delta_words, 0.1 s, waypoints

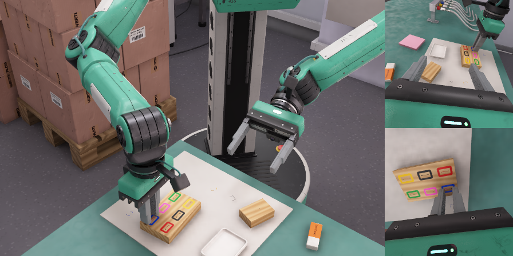R -86 716 667, 0 100 0, -56 0 -83, 15. L 122 644 754, -54 34 -77, -82 0 58, 88. Camera 751, 0 60 80, 100 0 0

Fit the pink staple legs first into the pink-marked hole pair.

R down 2 cw 1 L right 0 tipaway 0
